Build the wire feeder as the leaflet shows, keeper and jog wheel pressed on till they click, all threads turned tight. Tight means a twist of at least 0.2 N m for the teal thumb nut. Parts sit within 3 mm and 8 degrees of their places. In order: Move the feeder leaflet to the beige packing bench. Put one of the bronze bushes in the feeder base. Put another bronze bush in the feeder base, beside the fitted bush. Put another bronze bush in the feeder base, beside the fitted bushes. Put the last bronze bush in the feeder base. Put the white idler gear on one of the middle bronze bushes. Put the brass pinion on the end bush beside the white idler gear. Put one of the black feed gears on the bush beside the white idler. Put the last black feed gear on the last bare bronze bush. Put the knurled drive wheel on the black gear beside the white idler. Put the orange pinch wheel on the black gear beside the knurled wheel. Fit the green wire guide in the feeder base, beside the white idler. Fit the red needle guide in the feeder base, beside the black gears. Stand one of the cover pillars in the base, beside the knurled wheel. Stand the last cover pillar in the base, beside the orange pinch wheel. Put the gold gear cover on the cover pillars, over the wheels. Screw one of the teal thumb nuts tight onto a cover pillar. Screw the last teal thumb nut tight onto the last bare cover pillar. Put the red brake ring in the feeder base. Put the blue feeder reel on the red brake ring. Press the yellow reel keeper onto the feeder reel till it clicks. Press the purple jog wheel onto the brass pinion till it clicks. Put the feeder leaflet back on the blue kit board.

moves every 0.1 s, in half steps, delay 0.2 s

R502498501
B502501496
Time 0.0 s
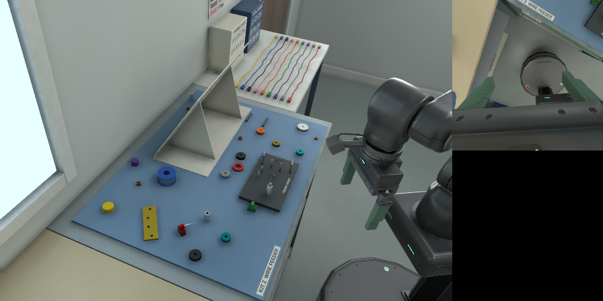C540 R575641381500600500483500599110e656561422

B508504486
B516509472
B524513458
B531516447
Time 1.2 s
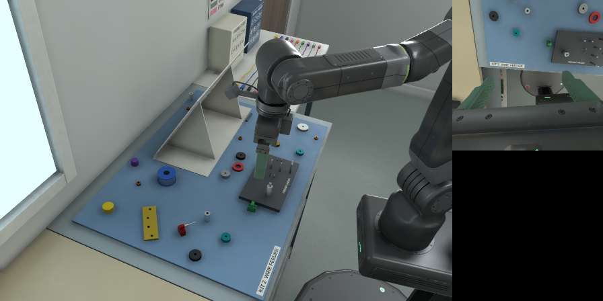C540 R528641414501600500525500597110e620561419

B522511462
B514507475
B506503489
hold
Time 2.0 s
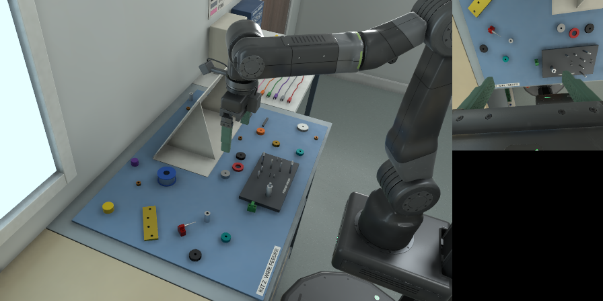C540 R515641431500600500539500592110e604561422

R504494533496510502500
R503490558494522503500
R501488577490532506500
R499486592488544509500
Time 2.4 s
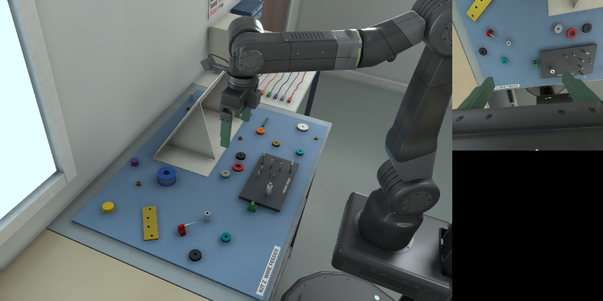C540 R515641435499600498544502590110e605561423

R499486597487552511460
R499486597487556514460
R498488594488558516460
R498488594490560517460
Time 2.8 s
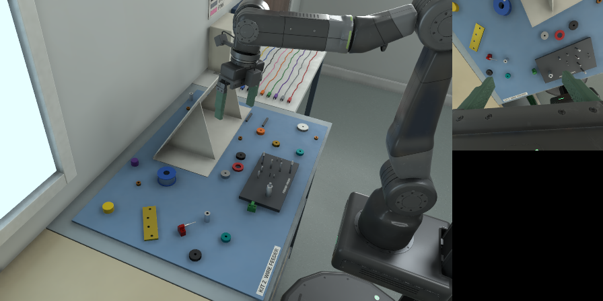C540 R514638455490599490571514569110e605561428

R497488593492560518460
R496490595493560519476
R496490597495560520500
R499490601500560521500
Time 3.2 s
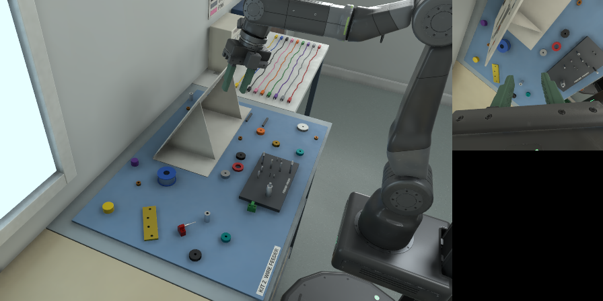C540 R513635475473596490591529530040e606561432

R499492601502556520500
R500496599503550518500
R500500595503546515500
R501504582505536512500
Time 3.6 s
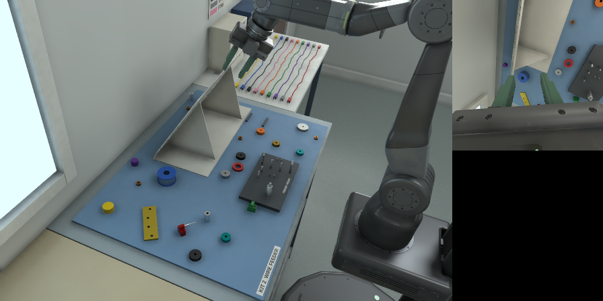C540 R513634497458591504590542490040e607561435

R499508564505524507500
R500514539504514505500
R501518519502508504500
R502510504502504501500
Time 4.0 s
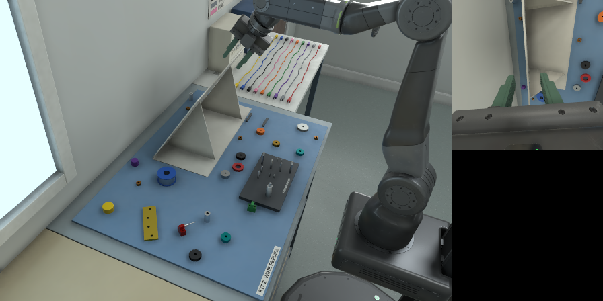C540 R512635514454587516582549470040e604562440

R503502499
hold
hold
hold
hold
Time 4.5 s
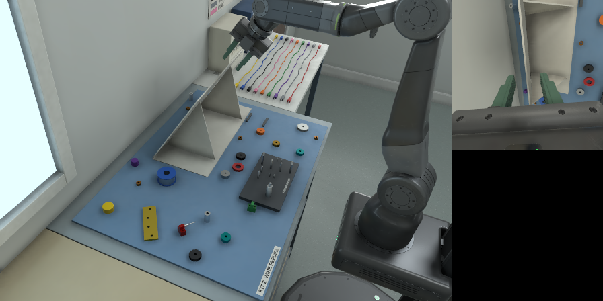C540 R513637515453587518580550468040e603563441

R502498497
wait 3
R495510501
R488524505
R483534506
R483534506
R486526504
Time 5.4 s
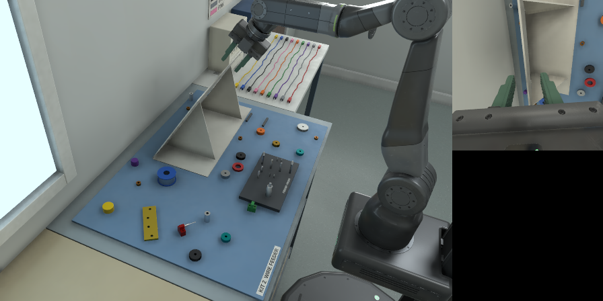C540 R511640516453587518580550468040e601563442

R492518502
R495510501
R497506501
hold
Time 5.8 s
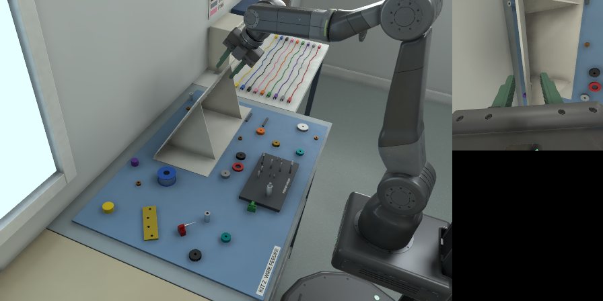C540 R508646517453587518581550468040e597565444

hold
R502500497500500500460
hold
R503498499
hold
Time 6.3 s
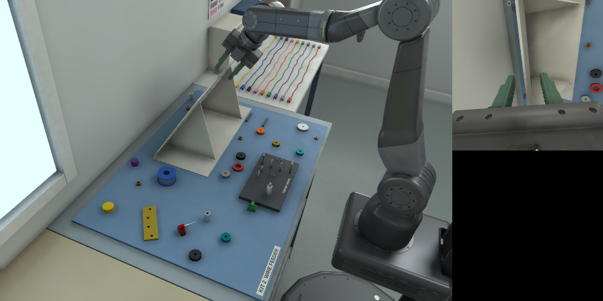C540 R507647517453587518580550468040e597565445

hold
hold
hold
hold
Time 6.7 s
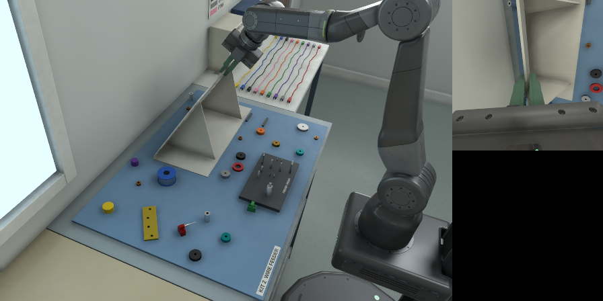C540 R507647517453587518581550468002e597565445

R502488497
R502472497
R501446498
R501426498
R501414494
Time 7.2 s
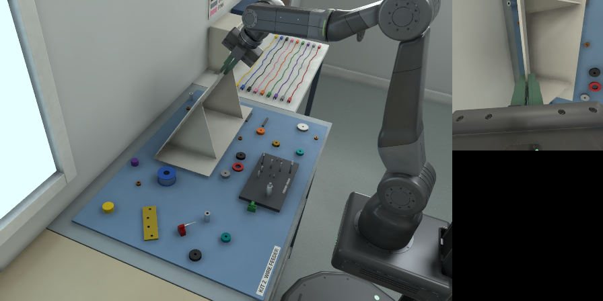C540 R507645517454587518581549468002e597565444

R497414485502498504500
R493440457502492504500
R489468431501488503500
R488486417499486502500
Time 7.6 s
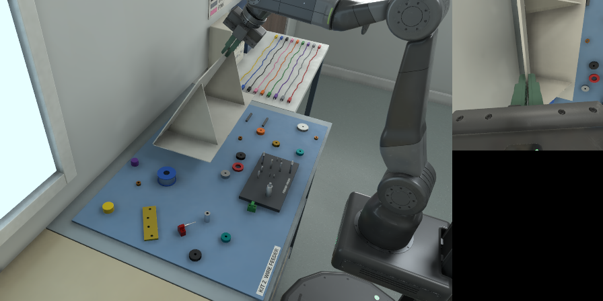C540 R507629516454587518581549468002e601563442

R488494414499482502500
R487498416502480501500
R487496419502480501500
R487496419499480502500
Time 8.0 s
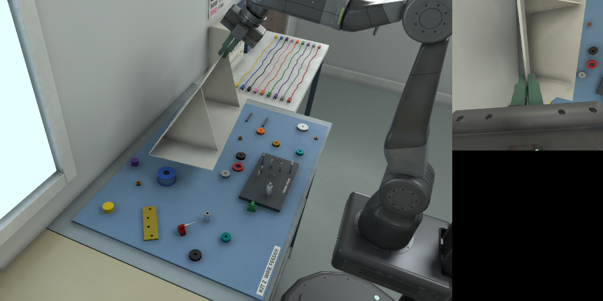C540 R504625500452587513584550477002e605561435

R490498418499480502500
R489498420501478503500
R489496420499476502500
R490496422500476500500
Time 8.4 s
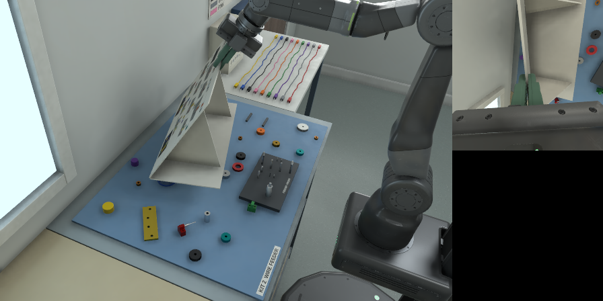C540 R501625482450587505586550490002e609560431

R489496424502476501500
R489498424499476502500
R492498423499476502500
R492496423499476502500
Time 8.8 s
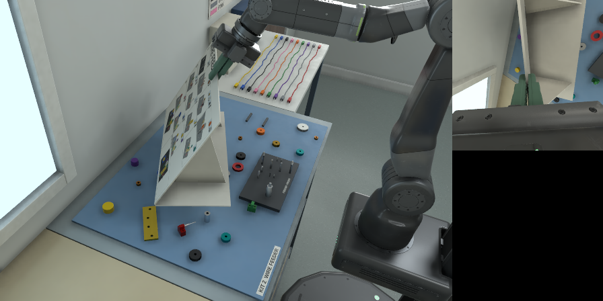C540 R498625463450587496586550509002e612560428

R491496425499474502500
R491496425499474502500
R491498425502474501500
R491496425502474501500
